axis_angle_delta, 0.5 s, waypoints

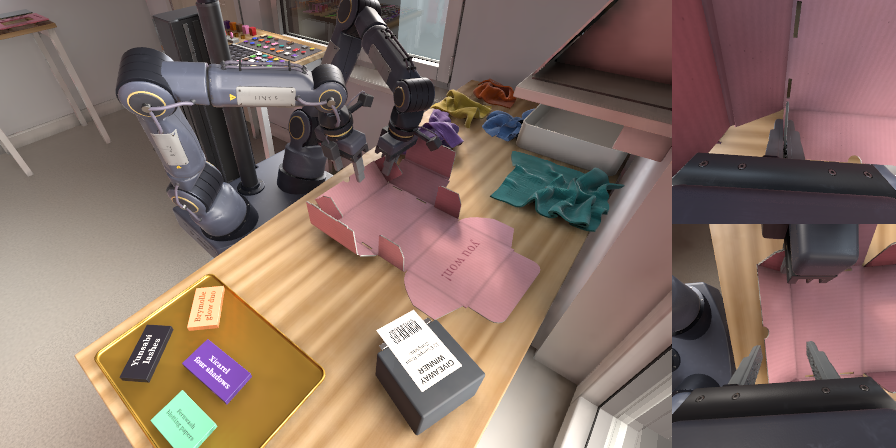R 364 49 107, 0 26 -97, 100 0 0, 60. L 379 185 47, -23 0 -97, 0 -100 0, 2. Base. Camera 854 -476 606, -52 51 -68, 72 70 -3

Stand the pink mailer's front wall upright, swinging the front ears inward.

right position: 0.0 1.7 -6.2
left position: 1.0 0.1 -0.2; rotation: -0.01 1.00 0.00 14.5; gripper: 0.0
base: 0.0 0.0 0.0
